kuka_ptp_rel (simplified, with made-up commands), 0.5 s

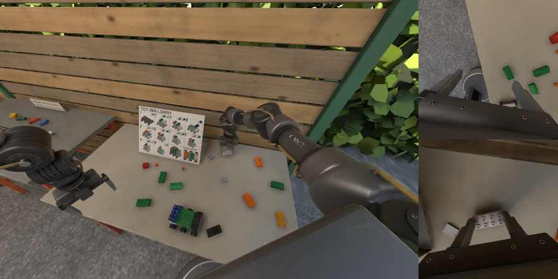R joints 80 18 -124 41 -57 20 -43, 651 -334 30, 1 0 -100, -25 -97 0, 63. L joints 110 38 -128 115 -61 4 -166, 473 295 190, 0 0 -100, 52 -85 0, 110. Torso joints 791. Base. Camera 129 -27 711, 68 -24 -70, -33 -94 0

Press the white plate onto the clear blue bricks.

R: PTP_REL {A1 5.71, A2 4.39, A3 5.26, A4 30.13, A5 -3.40, A6 -13.82, A7 4.07}
R: GRIP(51.3)
L: PTP_REL {A1 -0.05, A2 -0.05, A3 -0.01, A4 -0.19, A5 0.02, A6 0.09, A7 -0.12}
